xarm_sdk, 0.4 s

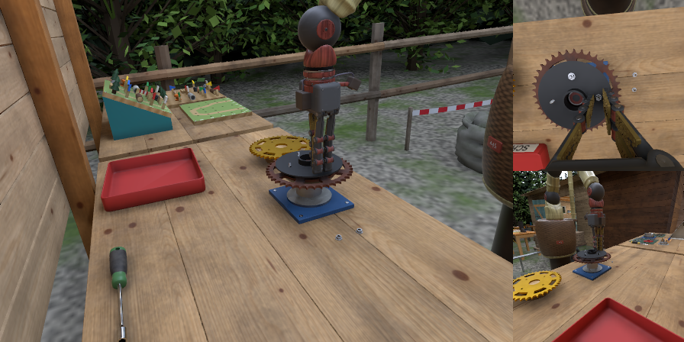R 661 162 126, 1 1 -100, -42 91 0, 19. Base. Camera 711 877 435, 12 -90 -41, -99 -9 -8
arm.set_servo_cartesian([661.0, 161.9, 126.0, 179.8, 0.4, -155.2])
arm.set_gripper_position(122)
base.move(0.0, 0.0, 0.0)

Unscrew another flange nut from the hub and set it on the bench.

arm.set_servo_cartesian([660.5, 161.9, 126.4, 179.9, 0.4, -154.9])
arm.set_gripper_position(0)
base.move(-0.1, 0.2, 0.0)
